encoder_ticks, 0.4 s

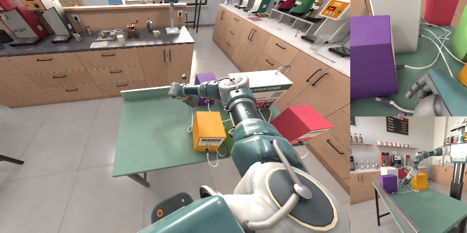R joints 77 37 -109 65 -124 88 3, 625 -384 90, 47 -29 -84, -66 -75 -11, 15, tips 15 26 124, 15 68 125, 7 44 74, -10 40 66, -21 39 59. Torso joints 839. Base. Camera 124 -34 692, 55 -24 -80, -40 -92 0
2926,2475,811,2789,636,3044,2085,15,15,26,124,15,68,125,7,44,74,-10,40,66,-21,39,59,839,0,0,2048

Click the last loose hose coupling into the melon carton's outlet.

2888,2404,798,2678,622,3028,2082,15,15,26,124,15,68,125,7,44,74,-10,40,67,-21,40,58,839,0,0,2048
